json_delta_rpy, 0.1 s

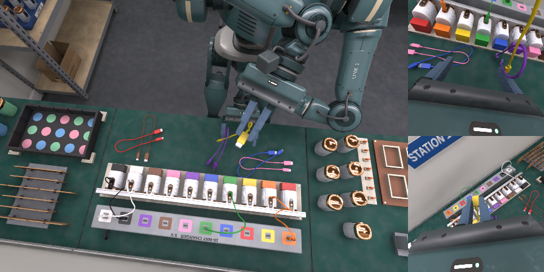R 449 -58 410, 70 -33 -64, -44 -90 -2, 15. L 354 -34 82, 79 0 -62, -1 -100 -1, 100. Base. Camera 616 -124 825, -34 -4 -94, -10 99 -1

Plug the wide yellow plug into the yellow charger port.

{"right": {"grip": 0.00}}
